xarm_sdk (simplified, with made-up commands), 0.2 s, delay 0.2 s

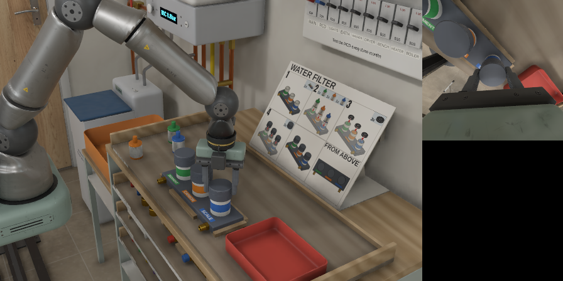R 446 -311 103, 0 0 -100, 76 -65 0, 57. Camera -64 -1145 752, 44 76 -47, 86 -50 0
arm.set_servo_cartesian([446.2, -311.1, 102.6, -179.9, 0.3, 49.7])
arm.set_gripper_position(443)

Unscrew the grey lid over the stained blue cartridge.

arm.set_servo_cartesian([446.6, -310.3, 102.6, -179.9, 0.2, 104.5])
arm.set_gripper_position(367)
